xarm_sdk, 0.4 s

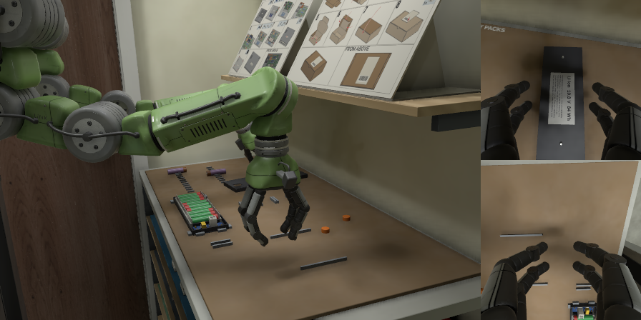R 464 -346 945, -1 0 -100, -100 0 1, 39, tips 19 -28 146, 18 28 146, -18 27 147, -18 -28 147. L 666 179 914, 49 7 -87, 14 -99 0, 97, tips 18 57 147, 18 -57 147, -18 -56 147, -18 57 147. Base. Camera 184 -1042 1279, 29 92 -25, 95 -32 -5
right.set_servo_cartesian([464.0, -345.7, 944.5, 179.6, -0.2, -90.3])
right.set_gripper_position(263)
right.move_thumb(18.5, -27.6, 146.4)
right.move_index(18.4, 27.5, 146.3)
right.move_middle(-18.4, 27.4, 146.6)
right.move_ring(-18.4, -27.6, 146.7)
left.set_servo_cartesian([665.7, 179.5, 914.1, 180.0, -29.8, 8.2])
left.set_gripper_position(656)
left.move_thumb(18.3, 56.6, 146.7)
left.move_index(18.4, -56.7, 146.8)
left.move_middle(-18.4, -56.1, 147.1)
left.move_ring(-18.4, 56.6, 146.9)
base.move(0.0, 0.0, 0.0)

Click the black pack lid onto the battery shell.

right.set_servo_cartesian([464.2, -345.7, 944.4, 179.6, -0.1, -90.3])
right.set_gripper_position(267)
right.move_thumb(18.5, -27.8, 146.4)
right.move_index(18.4, 27.8, 146.3)
right.move_middle(-18.4, 27.8, 146.6)
right.move_ring(-18.4, -28.2, 146.6)
left.set_servo_cartesian([665.0, 178.0, 914.3, 180.0, -29.9, 8.3])
left.move_thumb(18.3, 56.8, 146.7)
left.move_index(18.4, -57.1, 147.0)
left.move_middle(-18.4, -56.5, 147.0)
left.move_ring(-18.4, 56.8, 147.0)
base.move(0.2, -0.2, 0.0)
